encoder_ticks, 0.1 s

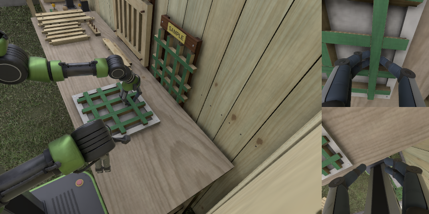R joints -3 -32 128 36 -80 114, 284 -144 132, 0 0 -100, -37 -93 0, 41, tips 0 -30 145, 12 28 146, -12 29 147. L joints -11 1 85 -9 -48 -165, 525 147 33, -2 -1 -100, 100 0 -2, 19, tips 0 17 145, 12 -19 147, -12 -19 147. Torso joints 752. Base. Camera 228 -459 721, 43 53 -73, 84 -53 11
2008,1687,3505,2463,1143,3341,41,0,-30,145,12,28,146,-12,29,147,1925,2062,3011,1945,1505,171,19,0,17,145,12,-19,147,-12,-19,147,752,0,0,2048

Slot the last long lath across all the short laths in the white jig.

2008,1687,3506,2463,1143,3341,41,0,-29,145,12,28,146,-12,28,147,1924,2061,3014,1945,1501,170,24,0,21,145,12,-22,147,-12,-23,147,752,0,0,2048
